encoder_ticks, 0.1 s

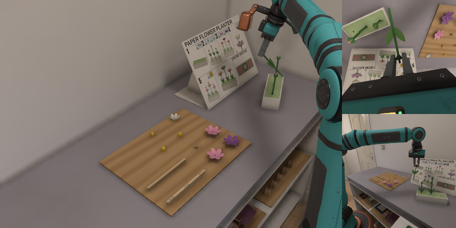R joints 27 7 82 13 88 -65, 691 -265 259, 15 17 -97, -62 78 4, 16. Camera -219 568 819, 73 -36 -58, -45 -89 -1
2355,2129,2978,2196,3045,1303,16

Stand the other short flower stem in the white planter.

2418,2188,2894,2247,3064,1225,10
